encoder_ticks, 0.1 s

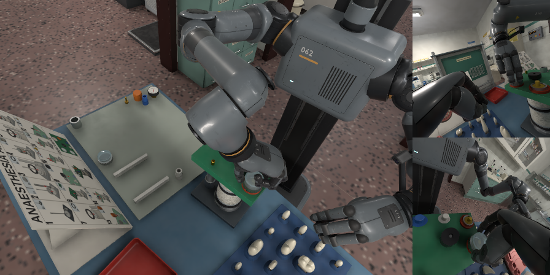R joints 93 39 -62 76 131 -90 -66, 538 29 242, 0 0 -100, -62 78 0, 38, tips 16 19 124, 26 74 124, 6 73 124, -13 40 66. L joints 11 43 7 135 66 -68 22, 530 178 235, 23 -53 -82, -84 31 -44, 0, tips 15 -38 123, 24 -49 124, 6 -50 124, -13 -51 121. Torso joints 610. Base. Camera 849 101 723, -53 -35 -77, -62 78 7
3104,2490,1338,2914,3533,1022,1293,38,16,19,124,26,74,124,6,73,124,-13,40,66,2178,2533,2132,3589,2799,1276,2303,0,15,-38,123,24,-49,124,6,-50,124,-13,-51,121,610,0,0,2048

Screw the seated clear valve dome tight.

3106,2587,1301,3051,3506,1189,1500,20,18,32,121,26,68,123,6,67,122,-13,40,63,2178,2533,2132,3591,2799,1275,2304,0,16,-41,122,24,-52,124,6,-50,123,-13,-52,121,609,0,0,2048
